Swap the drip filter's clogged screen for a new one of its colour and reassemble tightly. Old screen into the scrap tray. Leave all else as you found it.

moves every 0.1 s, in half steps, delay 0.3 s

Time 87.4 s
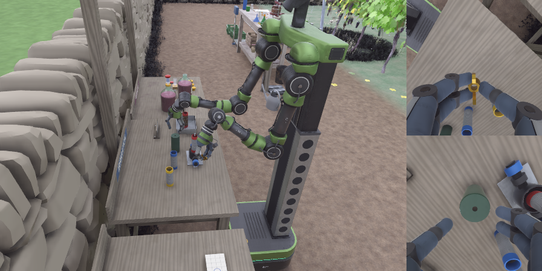C534 R465752648500600500591499458062t500460646i512539647m488539647e565710657 L511729547500600500422500437005t500514644i512491646m488493646e600716555

R500568500
R502550500500500502500
R502528500
hold
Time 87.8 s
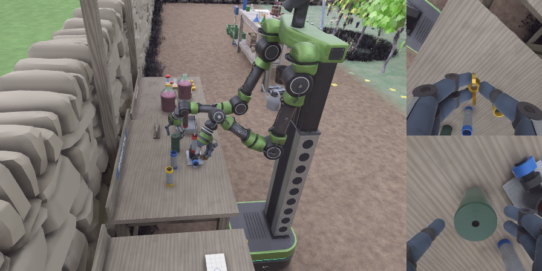C534 R465768647501600500591499458079t500451646i512547647m488547647e566710657 L511729547500600500422500437005t500514644i512491646m488493646e600716555

hold
hold
Rt500504500i500496500m500496500
Ri500495500m500495500
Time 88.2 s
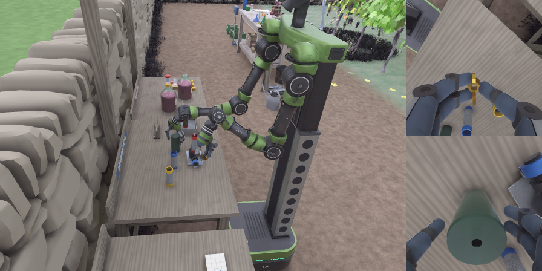C534 R465773647500600500591500458079t500451646i512547647m488547647e566710657 L511729547500600500422500437005t500514644i512491646m488493646e600716555

Rt500505500i500495500
Rt500505500i500495500m500495500
Rt500505500i500495500m500495500
Rt500505500i500495500m500495500
Rt500505500i500495500m500495500
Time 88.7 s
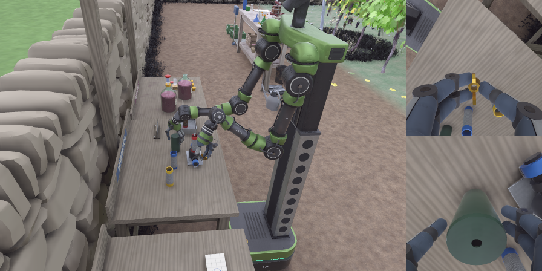C534 R465773647500600500591500458071t500455646i512543647m488544647e566710657 L511729547500600500422500437005t500514644i512491646m488493646e600716555

Rt500505500i500495500m500495500
Rt500505500i500495500m500495500
Rt500505500i500495500m500495500
Rt500505500i500495500m500495500
